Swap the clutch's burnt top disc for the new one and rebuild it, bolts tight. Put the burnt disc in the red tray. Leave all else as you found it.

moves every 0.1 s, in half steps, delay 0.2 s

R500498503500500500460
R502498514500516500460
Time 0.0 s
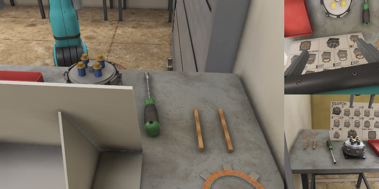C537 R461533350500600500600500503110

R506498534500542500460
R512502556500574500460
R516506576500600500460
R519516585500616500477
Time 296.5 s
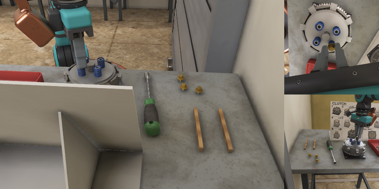C537 R467571372500600501552500414017

R500498503500350500500
R500498503500350500500
R500496503499348498500
R498496501499348498500
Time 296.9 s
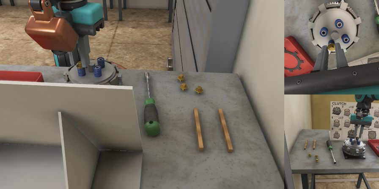C537 R467571372500600501598500479017

R498498501499350498500
R498498501500350500500
R498498501500350500500
R498498501500350500500
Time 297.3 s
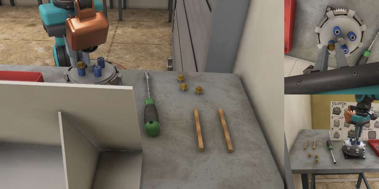C537 R467571372500600500582500558017

R498498501500350500500
R498498501500350500500
R498498501500350500500
R500498503500350500500
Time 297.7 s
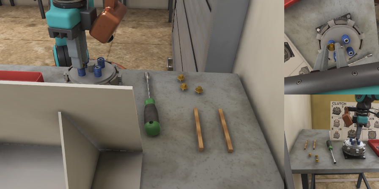C537 R467571372500600500514500599017

R500498503500354500500
R500498503500382500500
R498498501500418500500
R498496501500454500500
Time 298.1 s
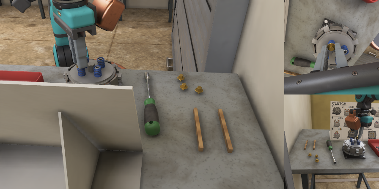C537 R467571372500600500437500578017

hold
hold
R498498501500498500483
hold
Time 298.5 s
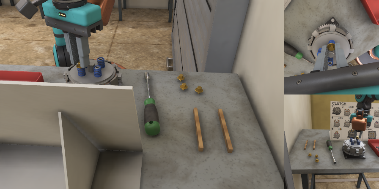C537 R467571372500600500414500550017

hold
hold
R498498501500504500500
R498498501500524500500
R498498501500550500500
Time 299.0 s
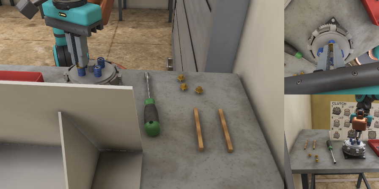C537 R467571372500600500413500550009

R498498501500582500500
R498498501500608500500
R498498501500626500500
R498498501500634500500
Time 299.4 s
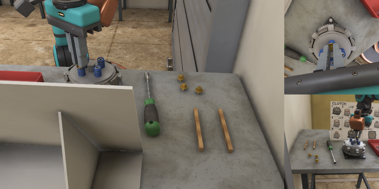C537 R467571372500600500426500567009

R498498501500638500500
R498498501500638500500
R498498501500638500500
R498498501500638500500
